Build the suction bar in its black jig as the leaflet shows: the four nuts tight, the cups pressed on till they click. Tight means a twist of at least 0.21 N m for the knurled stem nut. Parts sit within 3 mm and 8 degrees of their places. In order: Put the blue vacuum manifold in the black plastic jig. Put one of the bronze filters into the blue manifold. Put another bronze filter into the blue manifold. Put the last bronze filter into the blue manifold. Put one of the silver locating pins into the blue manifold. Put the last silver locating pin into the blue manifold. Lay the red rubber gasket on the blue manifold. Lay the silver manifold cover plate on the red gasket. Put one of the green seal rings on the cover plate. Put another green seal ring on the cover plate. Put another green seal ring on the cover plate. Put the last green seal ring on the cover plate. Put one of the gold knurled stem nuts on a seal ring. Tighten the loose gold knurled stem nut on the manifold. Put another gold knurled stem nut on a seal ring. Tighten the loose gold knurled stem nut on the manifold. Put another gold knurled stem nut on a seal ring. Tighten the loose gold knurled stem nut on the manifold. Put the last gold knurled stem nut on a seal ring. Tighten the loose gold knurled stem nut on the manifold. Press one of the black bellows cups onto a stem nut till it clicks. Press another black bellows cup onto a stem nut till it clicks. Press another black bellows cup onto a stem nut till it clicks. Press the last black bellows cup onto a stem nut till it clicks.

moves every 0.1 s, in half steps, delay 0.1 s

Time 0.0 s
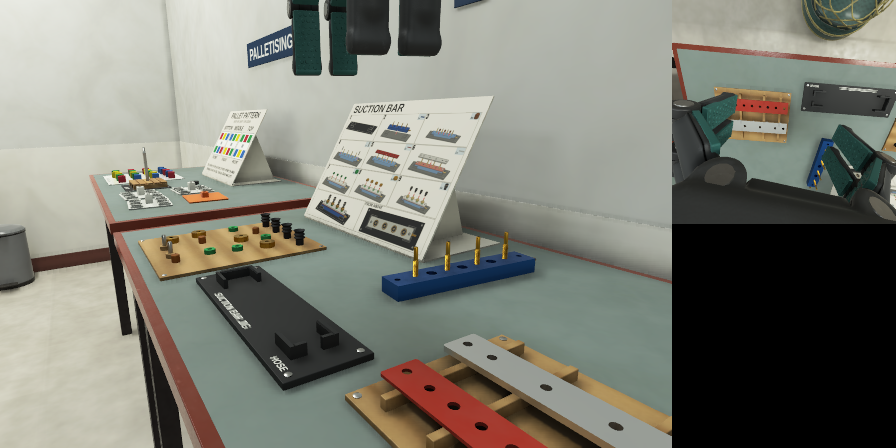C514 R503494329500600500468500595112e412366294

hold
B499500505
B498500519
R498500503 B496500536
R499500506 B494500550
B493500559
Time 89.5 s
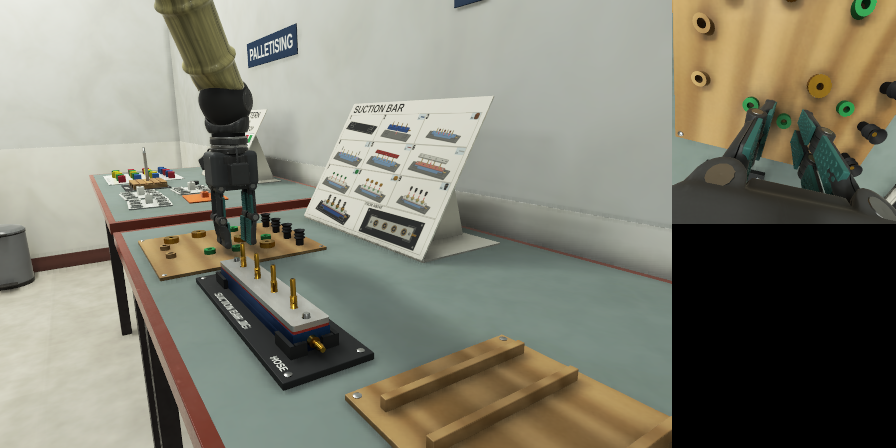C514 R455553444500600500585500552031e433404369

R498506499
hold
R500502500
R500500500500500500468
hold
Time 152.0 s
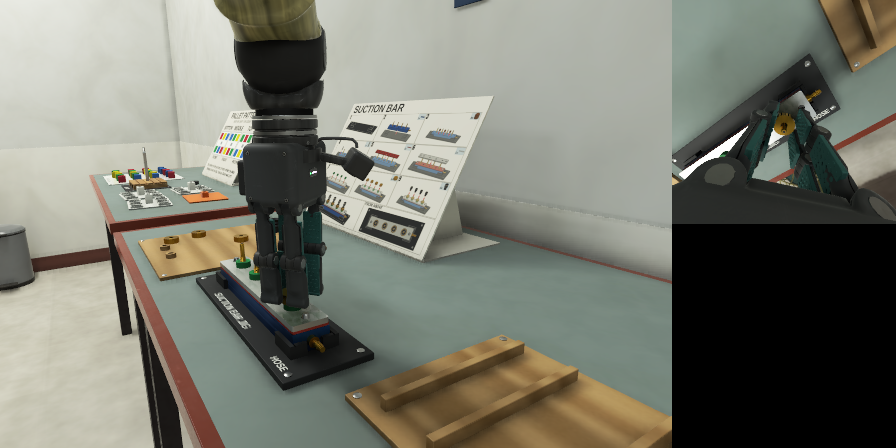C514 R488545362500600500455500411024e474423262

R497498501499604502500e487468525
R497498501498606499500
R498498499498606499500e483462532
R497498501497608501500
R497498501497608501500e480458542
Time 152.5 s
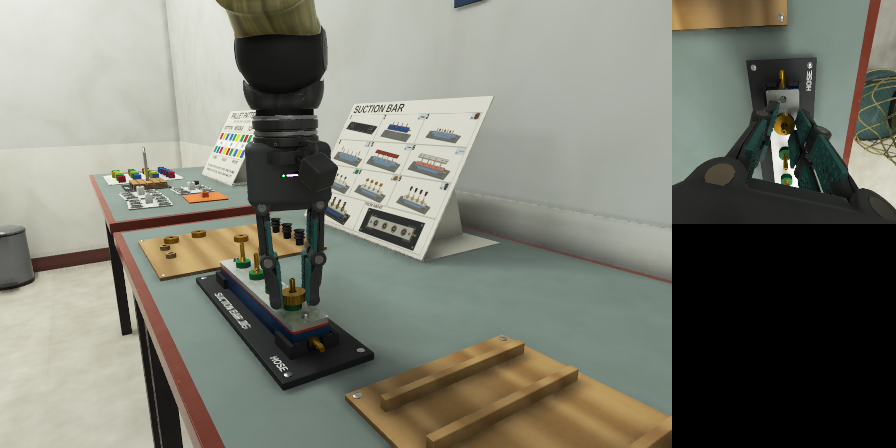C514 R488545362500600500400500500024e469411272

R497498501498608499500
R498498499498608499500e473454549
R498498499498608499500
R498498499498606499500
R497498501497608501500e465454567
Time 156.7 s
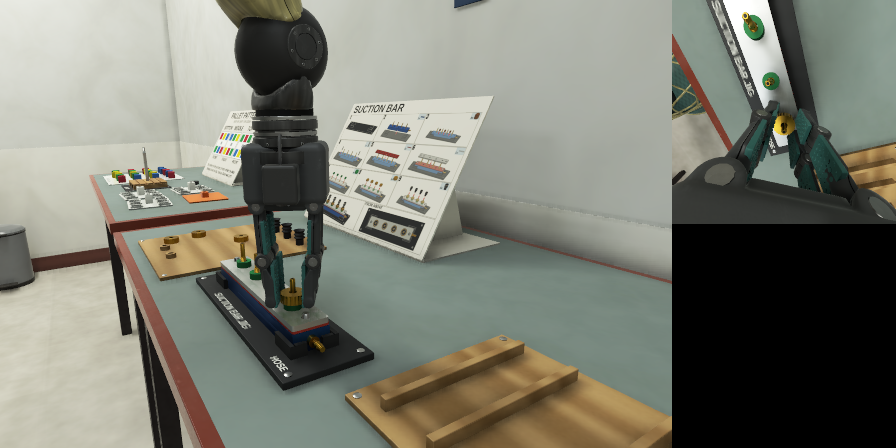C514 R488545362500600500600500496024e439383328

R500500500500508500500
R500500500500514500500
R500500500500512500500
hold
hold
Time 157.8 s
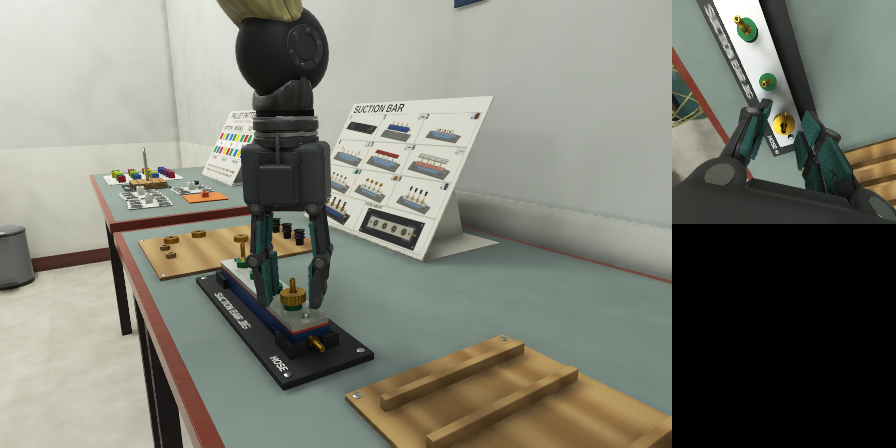C514 R488545362500600500599500489040e438383329

R497482501
R498466503
R493454519500496500500e473476491
R486452540500490500500e468478500
R474468568498480499500e474490520
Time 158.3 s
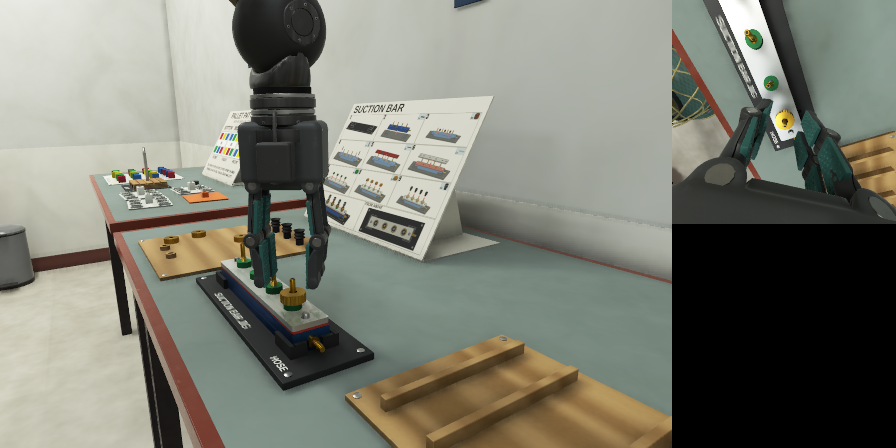C514 R487538364500600500600500490040e434379327

R465488591498468499500
R463498599500462500500
R464500600502462501500
R463500599502462501500e498516538
R463500599500462500500e501518538
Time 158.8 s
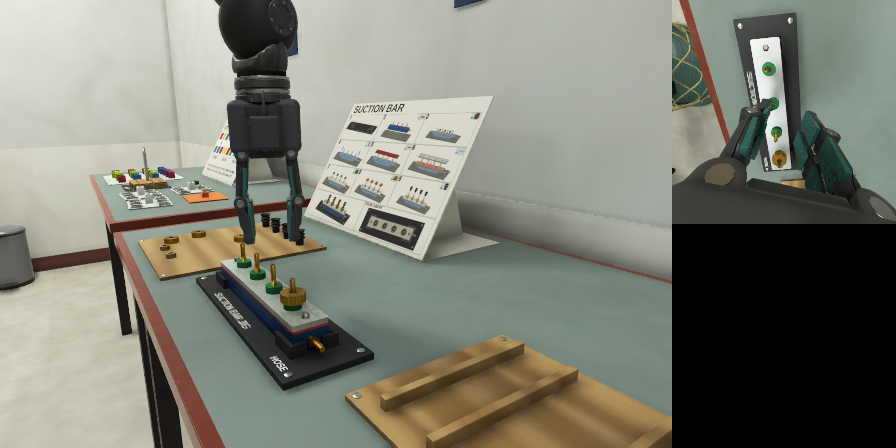C514 R478534388500600500598500519040e429379337

R463500599500462500500
R463500599502462501500
R463502599502462501500
R463500599502464501500e503526539
R463502599502464501500e505528538
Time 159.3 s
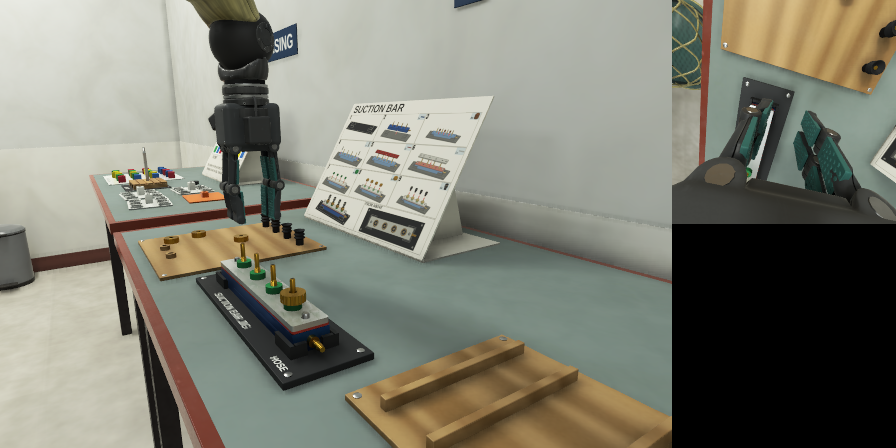C514 R468534415500600499585500553040e428385349

R464500597502462501500e504530540
R463502599502462501500e504532544
R463506599502462501500e503536546
R463518594500462500500e505544550
R467532587501464498500
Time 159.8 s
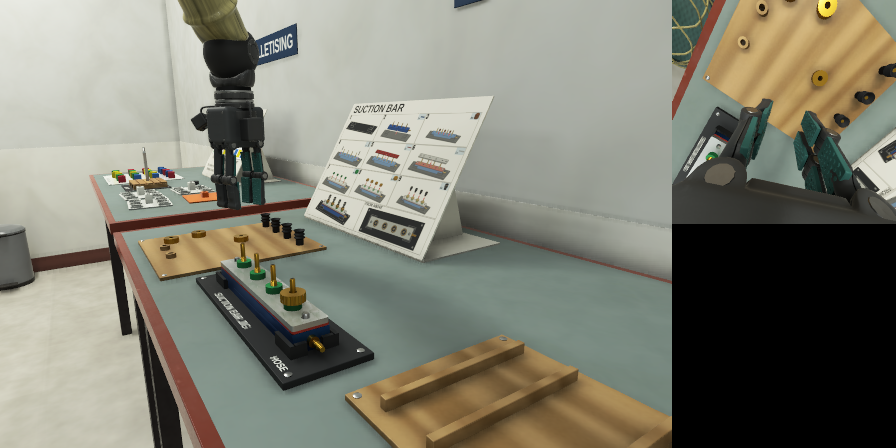C514 R458534443500600499560501580040e428394362

R474546568503468499500
R482556545502474501500
R492548521502484501500
R498536508
R499520502503498499500
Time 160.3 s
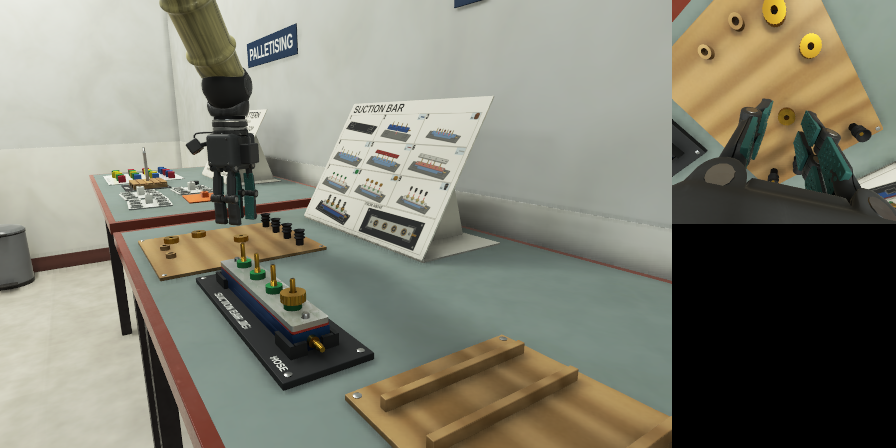C514 R452547459500600499536501593040e431408375

R498510499
hold
hold
hold
R504510500
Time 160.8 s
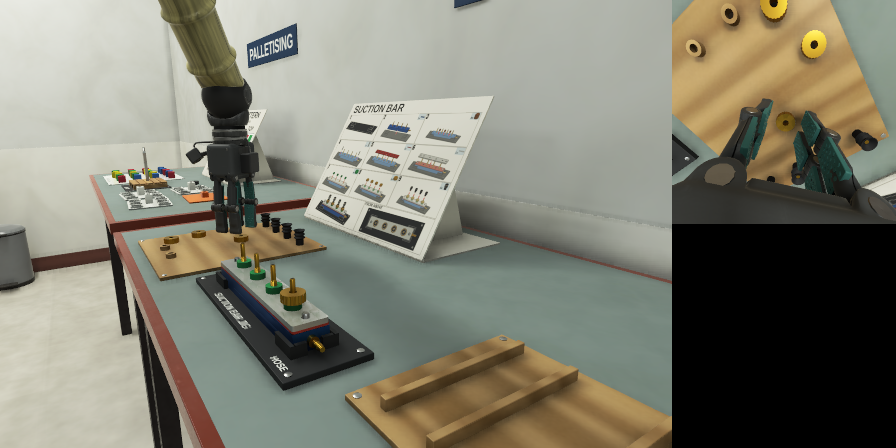C514 R452550459500600500535500594040e431409375

R510520503500502500500e511518504
R508522502e512520507
R504520500
R500512500
R498508499
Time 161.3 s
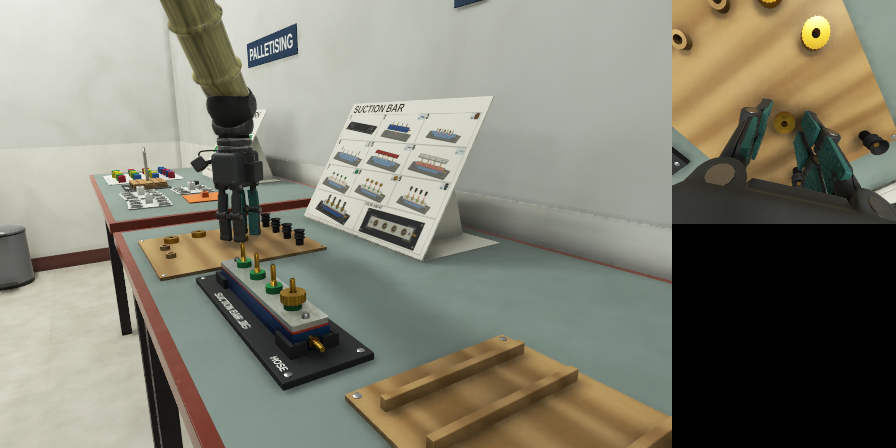C514 R454554459500600500536500593040e433412376

hold
hold
R500498500500500500460
hold
hold
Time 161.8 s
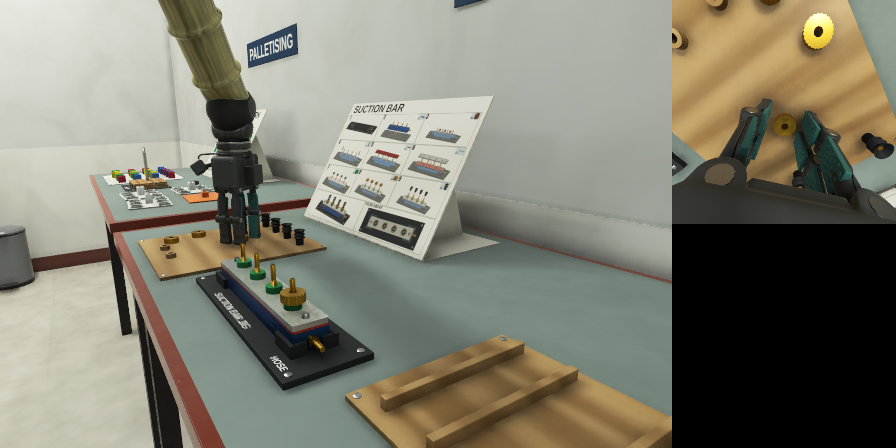C514 R453555459500600500536500593038e433413377

hold
hold
hold
R500482500
R499462497
R502438489500488500500
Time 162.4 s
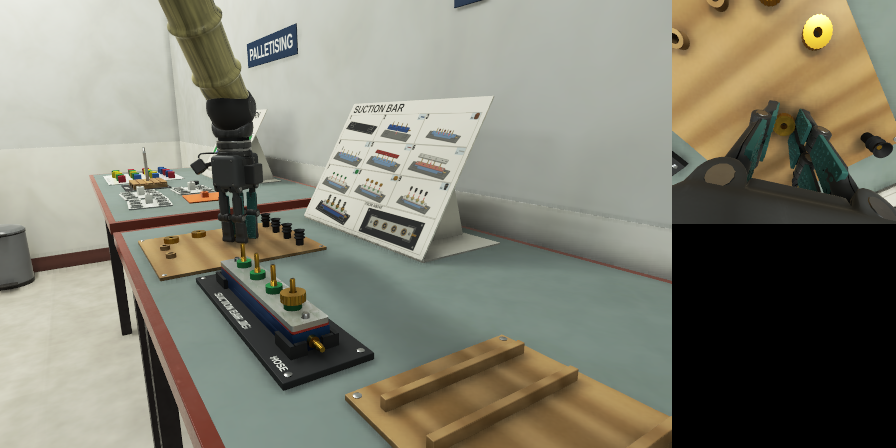C514 R453554459500600500536500593024e433412376

R506426478500476500500e513458450
R513430459499468502500e524458435
R520442442499466502500e529460427
R523458430500466500500e534466423
R526472420498464499500e537474422
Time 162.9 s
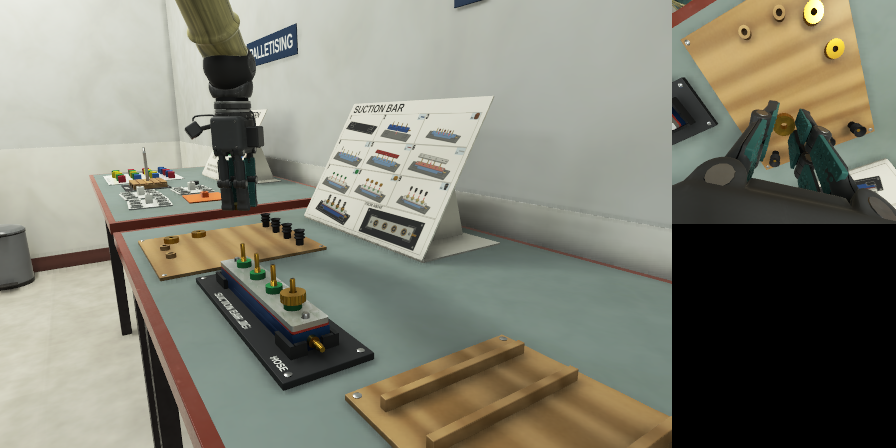C514 R456536451500600501514499599024e436400361

R527484416497464501500
R527494416499464502500
R528498417499464502500
R528498414497466501500e537494422
R528500414498466499500e536496419
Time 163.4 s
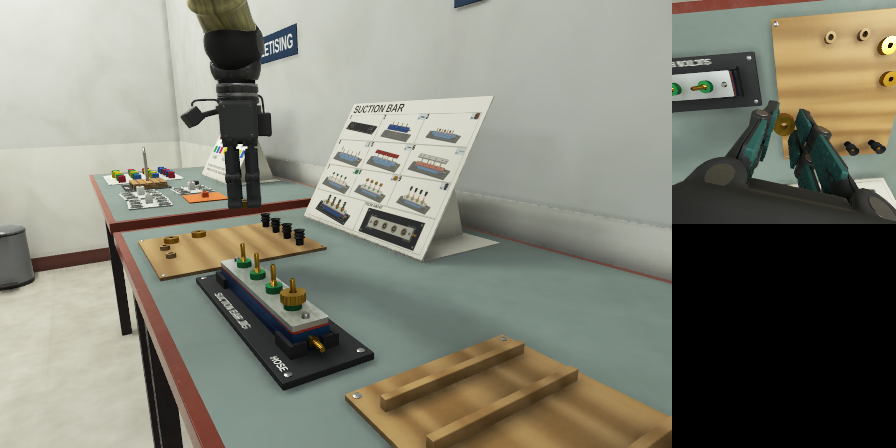C514 R463532428500600501480499598024e447395340

R527500416500464500500e533498417
R527498416500464500500e531500416
R527498416498466499500e529504415
R527498416497466501500
R527500416497466501500
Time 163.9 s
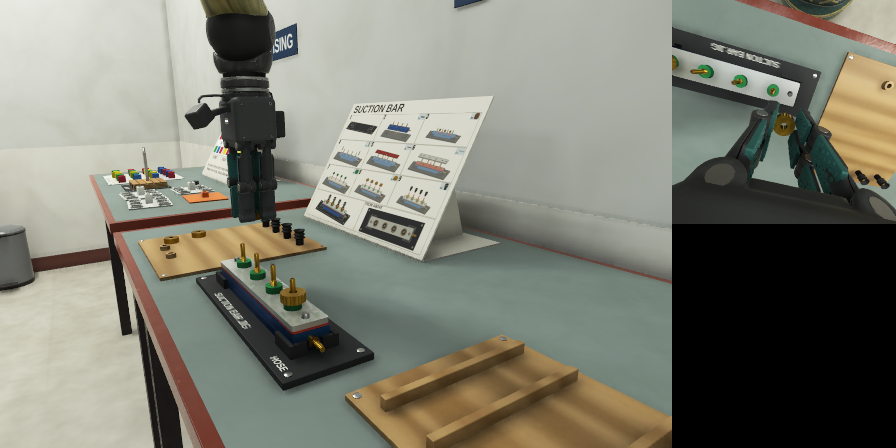C514 R471532404500600500448500585024e456394316

R527500416498466499500
R526502418500466500500e520514412
R524504428500468500500e521520417
R521508438497474501500e515518435
R515510455497484501500
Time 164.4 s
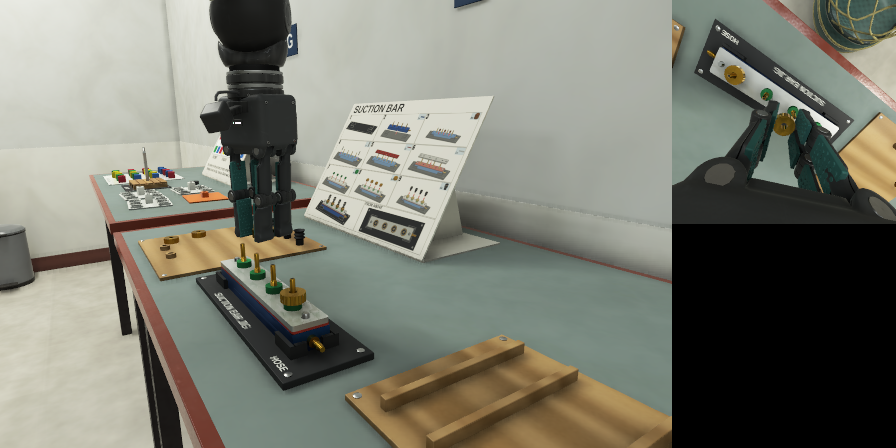C514 R478533381500600500423499564024e462398291

R508512470498494499500
R504512486
R502510497
R500508500
R499504502
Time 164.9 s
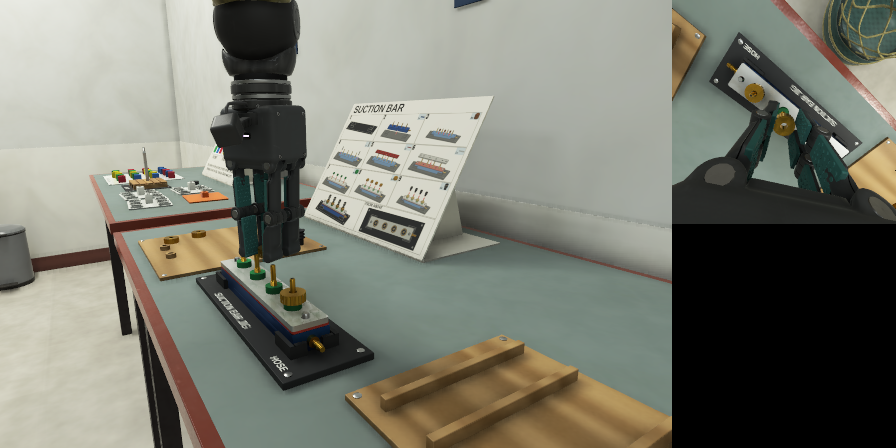C514 R481536374500600499419500558024e463400285

R499502502
hold
hold
R500500500
hold
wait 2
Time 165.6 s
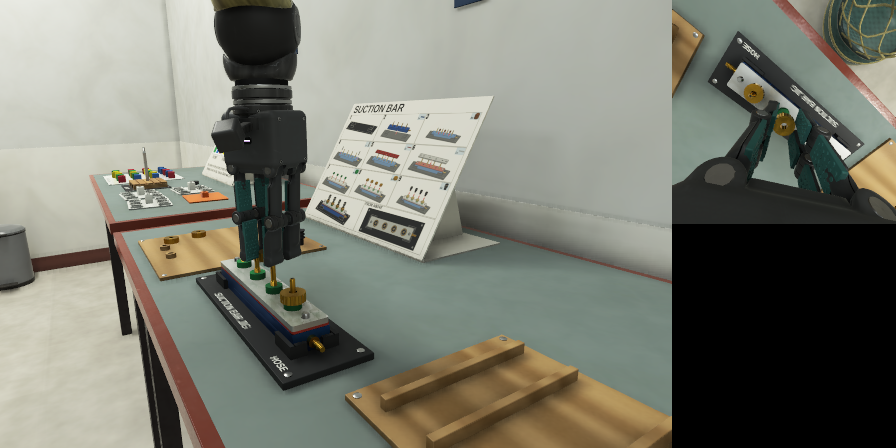C514 R481537374500600499419500558024e463400286

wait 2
R499504502
R500508500
R500516500
R500522500
R499522502
R499520502e510514506
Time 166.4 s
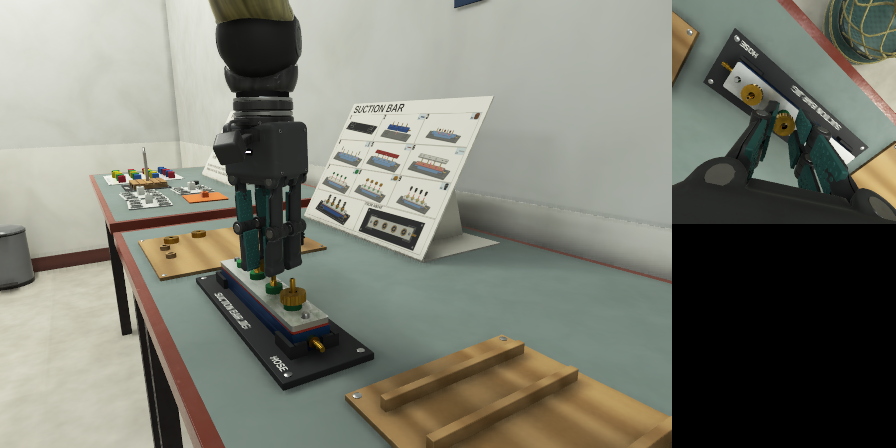C514 R481541374500600499419500558024e464401288

R500516500e510512503
R500510500
hold
hold
R497502501500540500500
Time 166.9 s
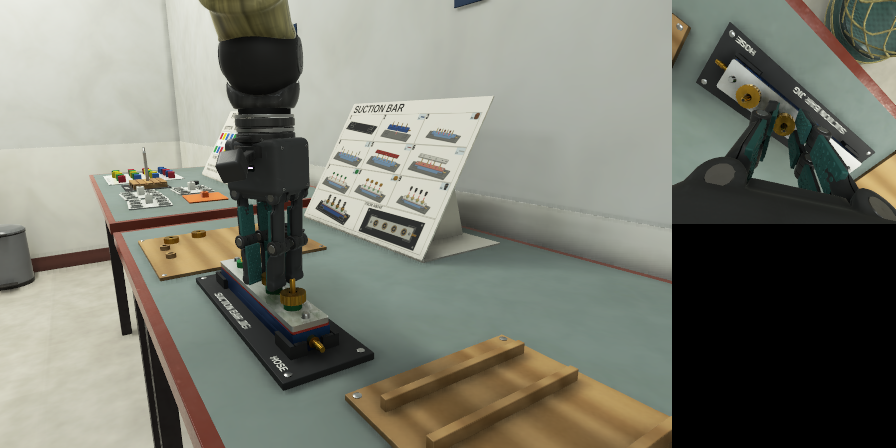C514 R481544374500600499419500558024e466403289

R497502501500582500500e472466544
R497502501498596499500
R497502501498598499500e463462559
R498502499498598499500
R498502499498596499500
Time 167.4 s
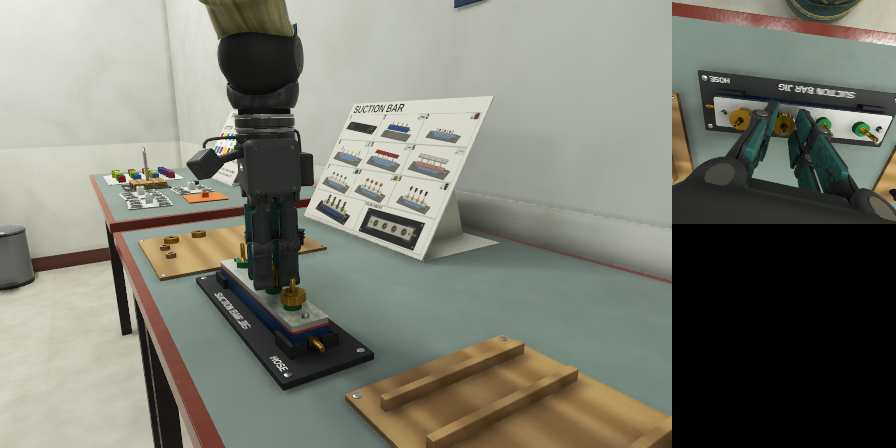C514 R481544374500600500474500596024e459395300

R497502501498596499500e459470566
R497502501498598499500
R498504499498598499500
R497504501498596499500e459480569
R497504501498596499500
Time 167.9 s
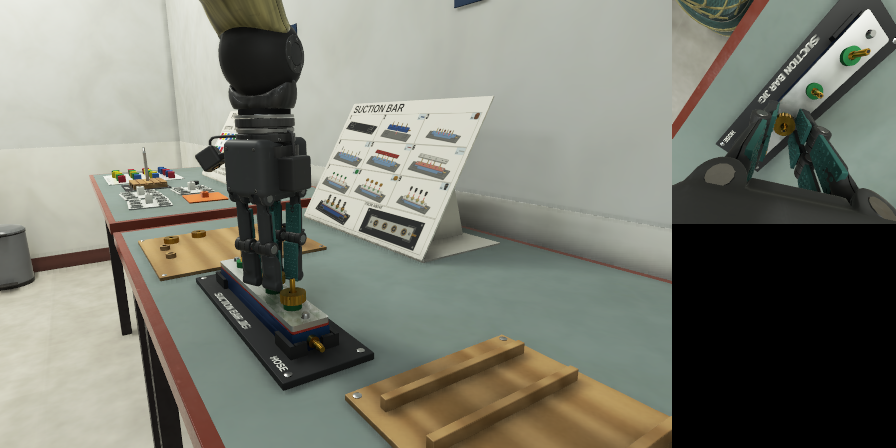C514 R481544374500600500562500579024e447386317

R497504501497592501510
R497504501497560501500
R499502502498518499500
R501498498500462500500e516504472
R501498498502416501500
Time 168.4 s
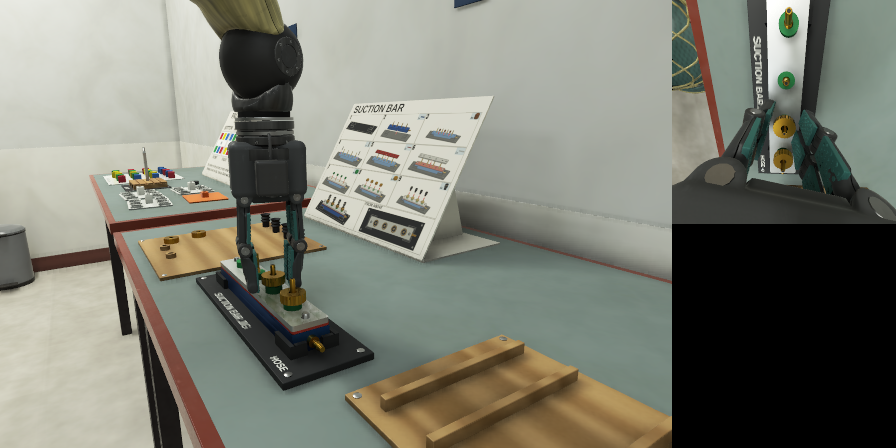C514 R481545374499600499595501532034e441384327

R501500498502398501500e544518433
R500500500500396500500
R499498502500396500500e548526431
R499500502500396500500
R501502498501396503500e549538429
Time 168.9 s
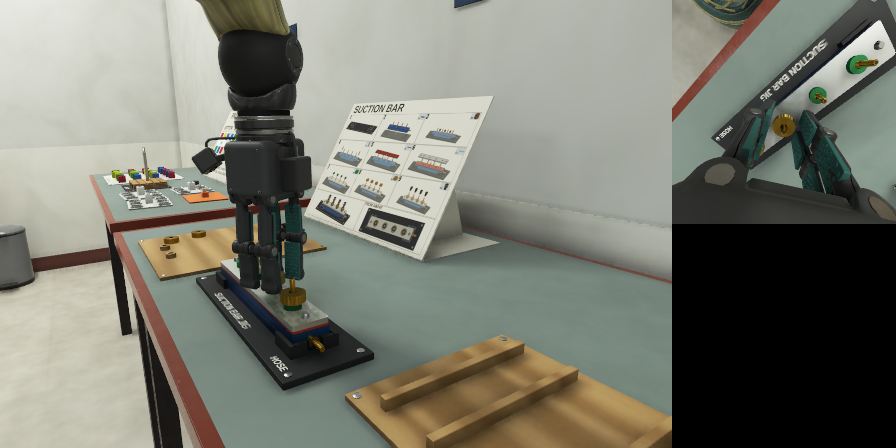C514 R481544374500600499526501597034e453390309

R500500500501396503500e548542426
R499498502502396501500e544542433
R497500501500396500500e540544440
R498500499500396500500
R500500500502396501500e533546448
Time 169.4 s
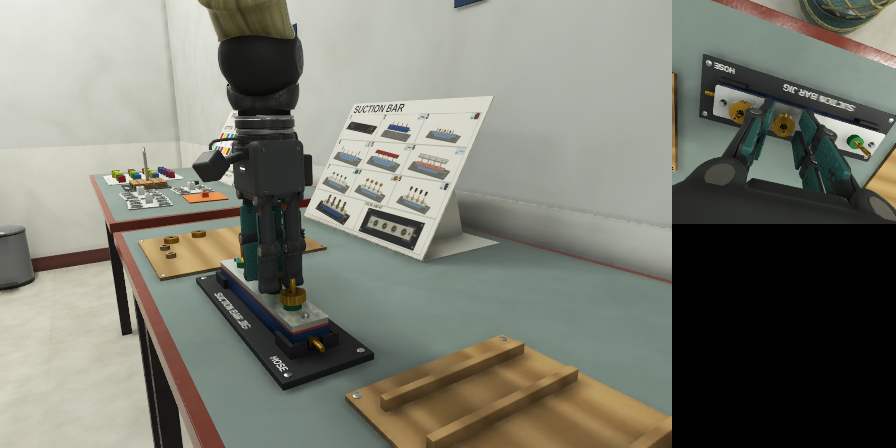C514 R481545374500600499432501573034e465402291

R499500502502396501500
R499500502500396500500e529546459
R499500502499394502500
R500500500501396503500e523542465
R498500499502396501500
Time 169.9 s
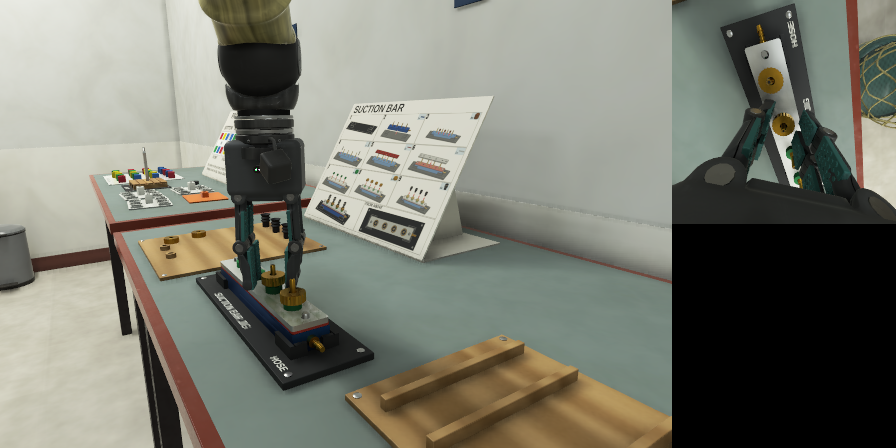C514 R481545374500600499400499490034e472412281

R498500499502394501500e517538471
R499500502500394500500
R500500500500396500500e516534477
R497500501502398501500
R499500502502400501500e512530479
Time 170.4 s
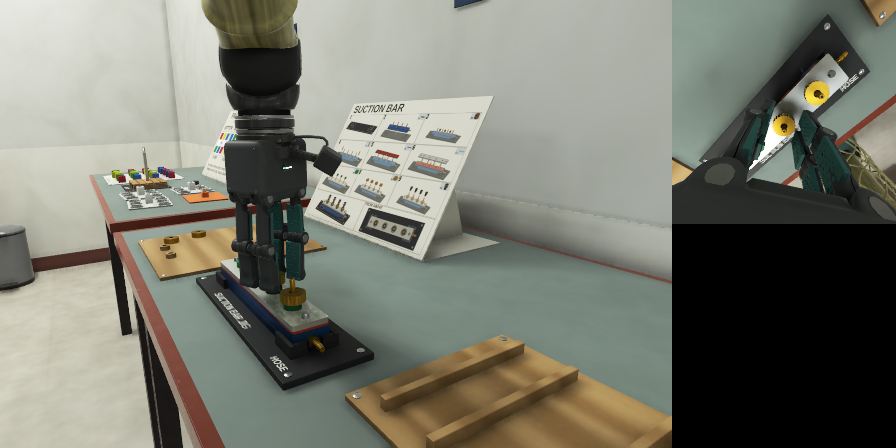C514 R481545374500600499456499410034e476422274

R500500500500400500500
R500500500500400500500e509526485
R497500501501400503500
R500500500501400503500e508526486
R502498501500400500500
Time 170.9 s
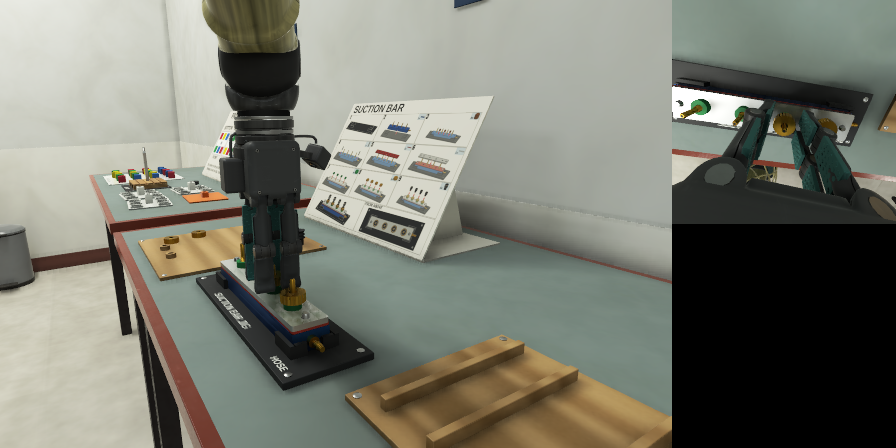C514 R481545374499600499549499413034e479430269

R499500502500400500465e507522488
R497500501502424501500
R498500499502462501500
R497500501500488500500
hold
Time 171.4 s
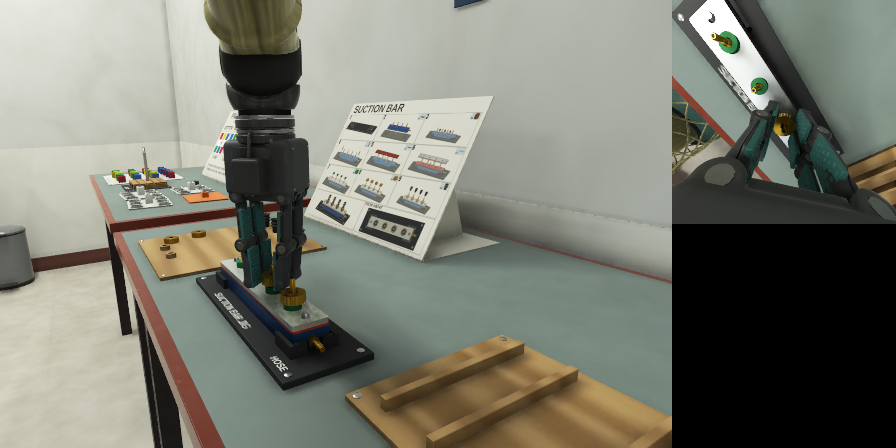C514 R481545374500600499595500469024e481434266

hold
R497500501500544500500
R497500501500588500500e495484509
R497500501498604499500
R498500499498604499500e493478512
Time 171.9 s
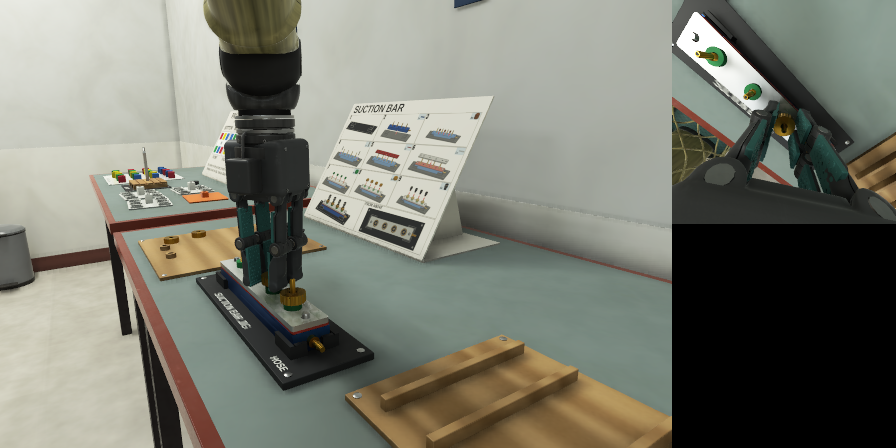C514 R481545374500600499581500441024e480432267

R497500501498604499500e485456526
R497500501498604499500e478438541
R497500501498604499500
R497500501498604499500
R498500499498604499500e483464529
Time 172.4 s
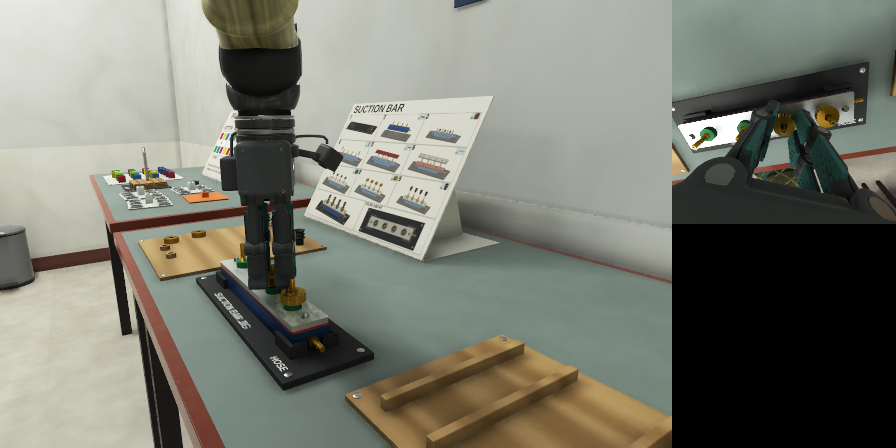C514 R481545374500600500495500400024e476421274

R498500499498604499500
R498500499498604499500e481462533
R498500499497608501500
R498500499497608501500e476458541
R497500501498608499500
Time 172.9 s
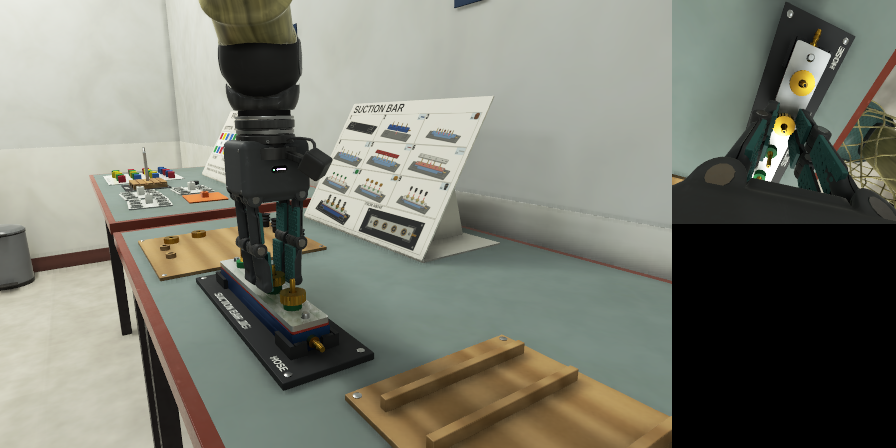C514 R481545374499600500413499451024e471411282

R497500501498608499500e470456550
R497500501497608501500
R498500499497608501500
R498500499498606499500e460456564
R497500501497608498500
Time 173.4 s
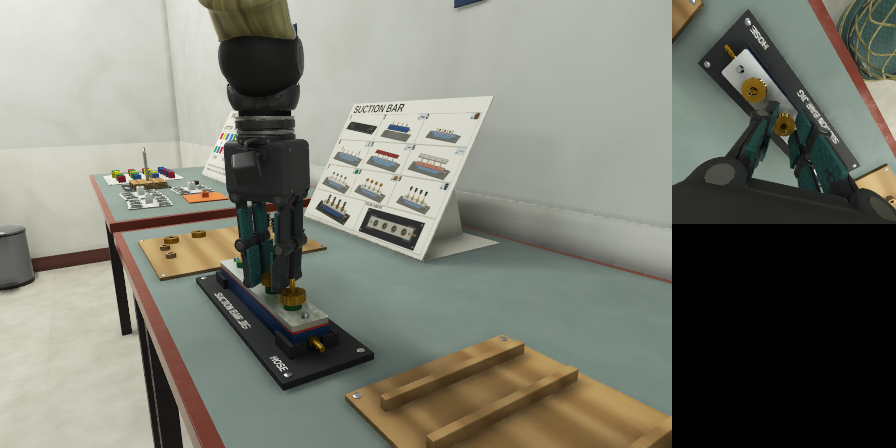C514 R481545374499600500413499550024e462398296

R497500501497608501500e455460573
R497500501498606499500
R498500499497608498500e452468574
R498500499497608501500
R498500499497606501500
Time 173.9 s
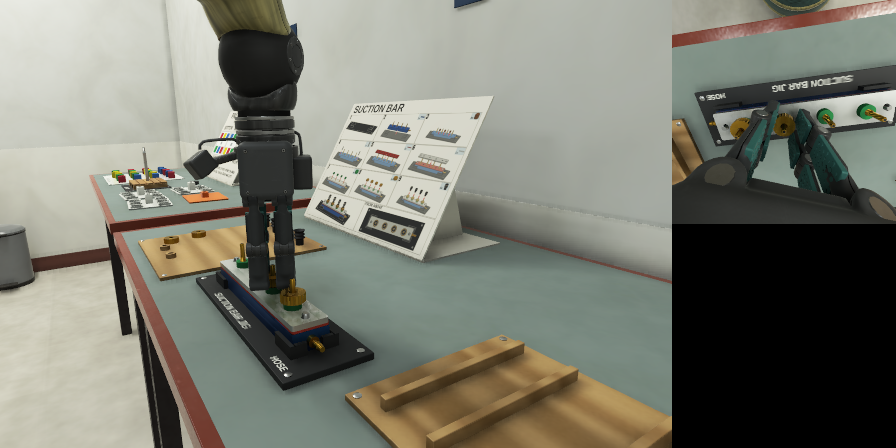C514 R481545374500600500499500600024e450388314

R497500501497606498500
R499500502497608498500e451486575
R499500502497608501500
R498500499498608499500
R500500500498584499510
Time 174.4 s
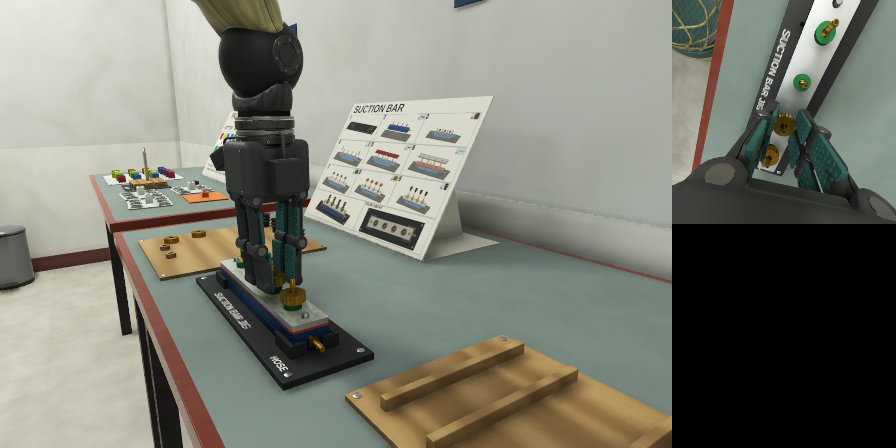C514 R481545374499600500586501551024e437383332

R499500502498544499500
R500500500498490499500
R500500500499434502500e526502464
R500500500499402502500e543504439
R501500498500394500500
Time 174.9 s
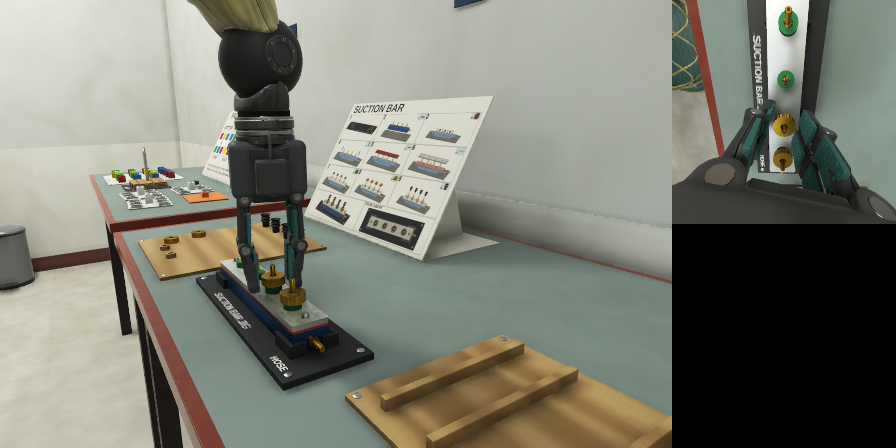C514 R481545374499600499593501536034e435383336

R498498499502392501500
R497498501502394501500e546516430
R500500500500394500500
R500500500500394500500e548526431
R499500502499394502500
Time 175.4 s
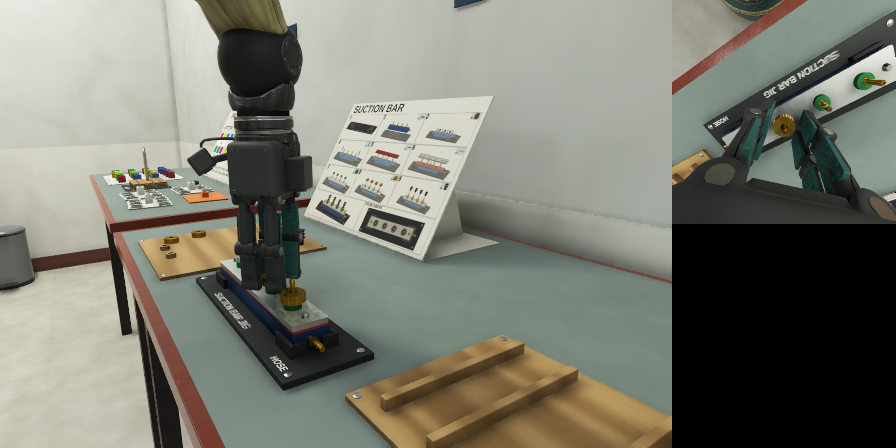C514 R481545374500600499516501599034e447386318

R500500500501394503500
R500500500502394501500e549540429
R500500500502396501500
R499500502500394500500e542546437
R499500502500394500500
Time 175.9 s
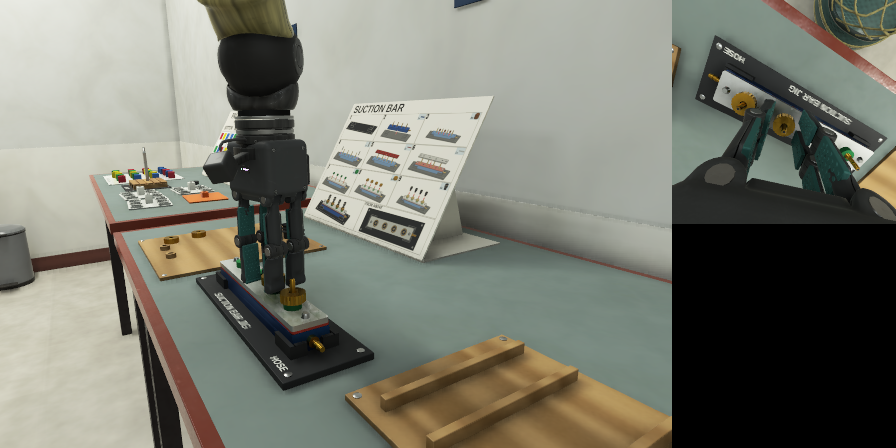C514 R481545374499600499424500565034e460396299

R498500499501394503500
R498500499501394503500e535548449
R500500500500394500500
R499500502500394500500e527544462
R499500502502394501500
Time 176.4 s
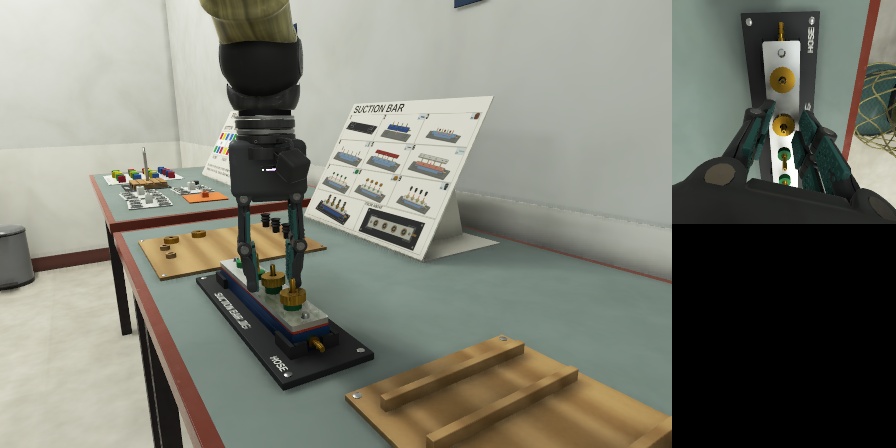C514 R481545374500600499405499468034e470409284

R500500500502394501500e521542464
R500500500502394501500
R497500501499398502500e517536475
R499500502500398500500
R500500500502398501500
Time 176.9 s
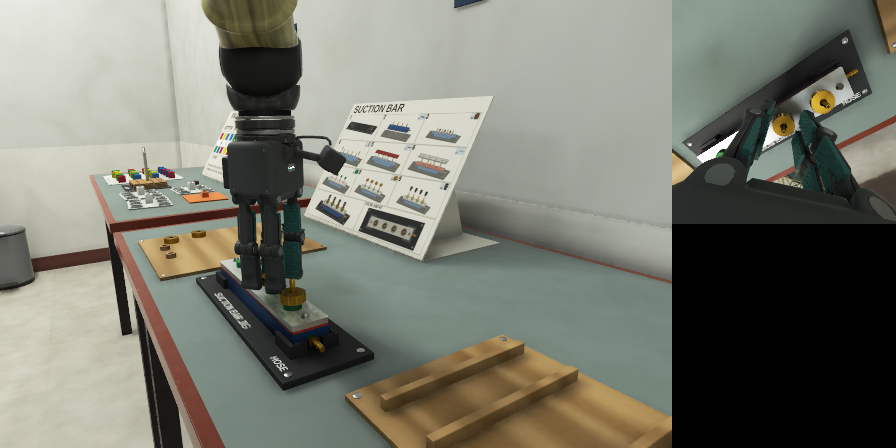C514 R481545374499600499477499403034e475420275

R500500500502398501500e512530479
R498500499500398500500
R497500501500398500500e510528483
R499498502501400503500
R500500500501408503466
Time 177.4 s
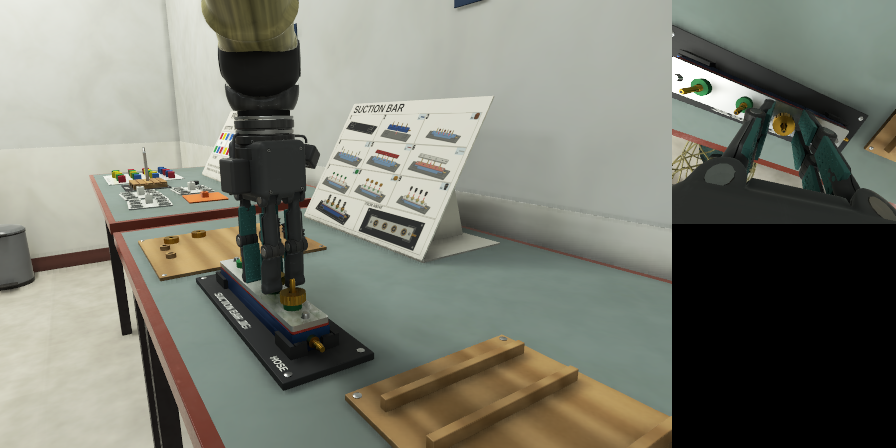C514 R481545374500600499569499428034e478428270

R500500500500442500500e505514491
R499500502500476500500
R499500502500494500500
hold
hold
